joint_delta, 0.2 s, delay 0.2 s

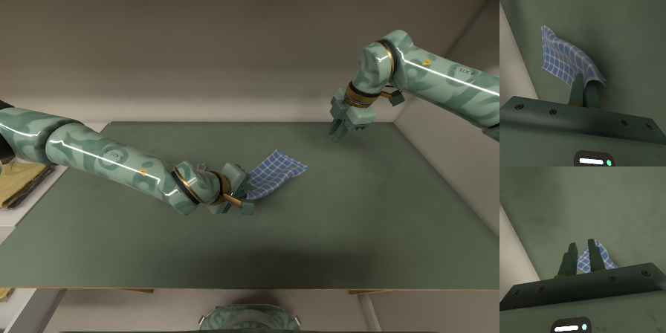R joints 102 46 -82 92 -131 110 91, 588 -253 929, 14 3 -99, -98 -16 -14, 20. L joints 107 31 -114 133 51 -63 5, 443 5 855, 45 -49 -75, -52 54 -67, 3. Torso joints 223. Base. Head 0 50. Camera 195 0 1252, 64 0 -77, 0 -100 0

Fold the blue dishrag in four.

L496538474559503465513498 B500500500
